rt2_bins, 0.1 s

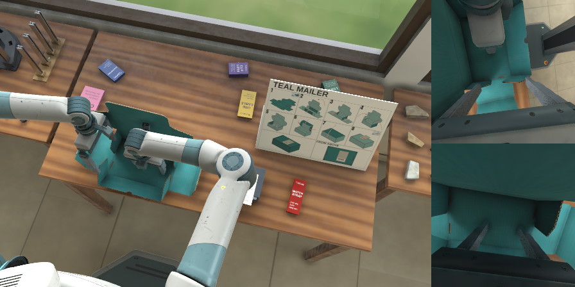R 540 26 15, 0 0 -100, 0 -100 0, 84. L 525 183 99, -14 -9 -99, -99 2 14, 127. Base. Camera 175 -322 1368, 36 10 -93, 25 -97 0

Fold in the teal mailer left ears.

0 128 128 128 128 128 128 87 130 128 128 128 126 128 10 128 128 128
